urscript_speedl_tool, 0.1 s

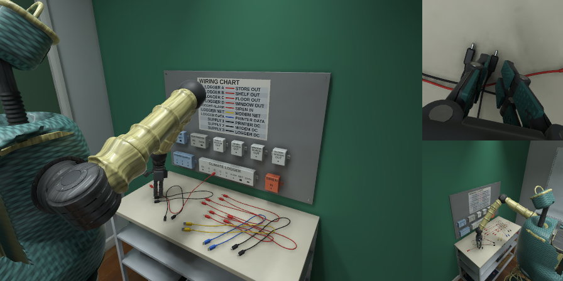R -318 723 1177, -11 99 -2, -22 0 97, 22. Camera 766, -1 34 94, 100 2 0

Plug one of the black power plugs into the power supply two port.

speedl(in_tool([-0.034, -0.006, 0.050, 0.00, 0.00, 0.00]), a=5)
rq_move(205)
